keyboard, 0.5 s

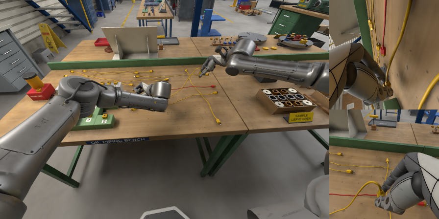R 204 383 647, -51 86 4, 9 0 100, 2, tips 16 38 135, 17 63 136, 7 49 67, -11 47 60. L -185 505 584, -84 53 -10, 11 -1 -99, 1, tips 17 -39 134, 17 -63 137, 7 -48 68, -11 -46 60. Base. Head -9 46. Camera 539, 0 72 69, 100 0 0

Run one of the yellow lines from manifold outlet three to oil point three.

R> a52 r20 s5 q4 x2 L> a34 r72 s17 i1 e1 l15 x1 thumb 0 4 3 index -1 -4 3 middle 0 -1 0
